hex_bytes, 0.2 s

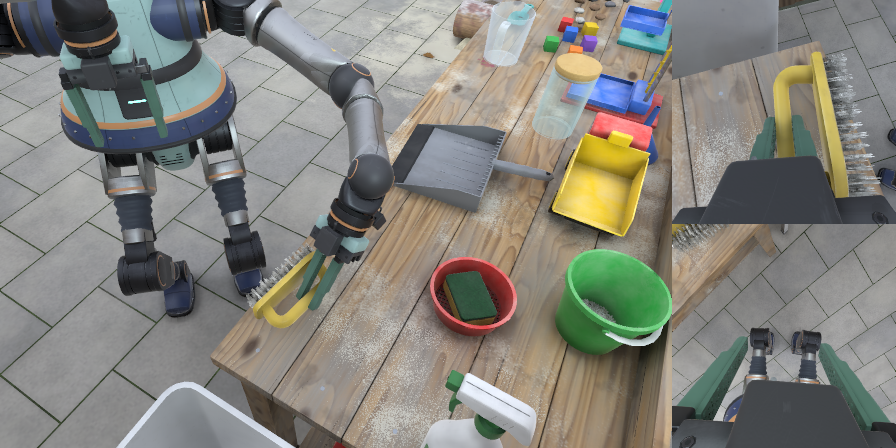R -302 432 558, 0 100 0, -97 0 -25, 80. L -38 658 418, -42 81 -41, -73 -4 68, 17. Camera 731, 1 75 66, 100 -1 0

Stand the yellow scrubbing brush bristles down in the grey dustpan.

80080080080080080000070182964D9B17D888FFF3
